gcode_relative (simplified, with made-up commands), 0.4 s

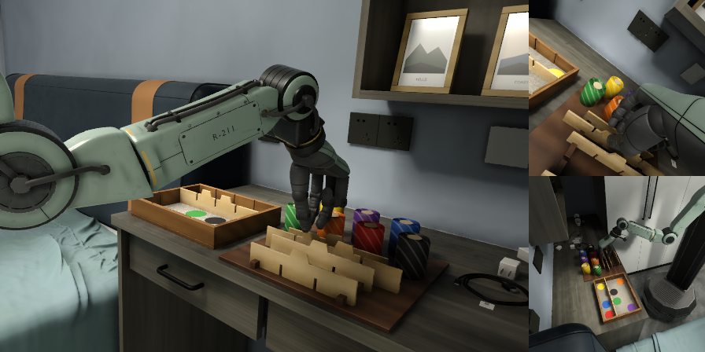R 595 -366 87, 4 -1 -100, 92 -38 4, 12, tips 19 41 149, 31 72 150, 8 72 150, -13 49 80. Camera -85 -465 311, 94 27 -21, 29 -96 6

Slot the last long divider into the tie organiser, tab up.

G91 G1 X1.1 Y0.2 Z-23.2 A0.0 B0.0 C0.0 S2.0
M100 (thumb) -0.1 4.9 0.0
M100 (index) 0.0 -4.1 0.0
M100 (middle) 0.0 -5.1 0.0
